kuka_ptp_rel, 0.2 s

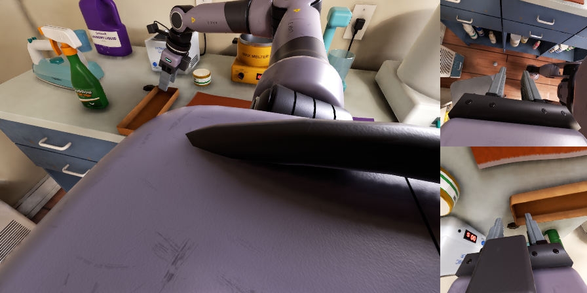R joints 14 99 -25 78 -71 57 -19, 416 -648 922, 43 -1 -90, 0 100 -1, 48. L joints 83 23 -66 110 -86 78 -4, 368 -30 1022, -1 -57 -82, -100 1 0, 34. Torso joints 328. Head -75 45. Camera 80 -79 1255, 18 -68 -71, -97 -26 0

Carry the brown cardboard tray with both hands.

R: PTP_REL {A1 2.02, A2 4.01, A3 0.89, A4 1.52, A5 2.60, A6 3.16, A7 0.81}
R: GRIP(54.4)
L: PTP_REL {A1 0.02, A2 -0.11, A3 -0.04, A4 -0.13, A5 -0.02, A6 0.02, A7 -0.01}
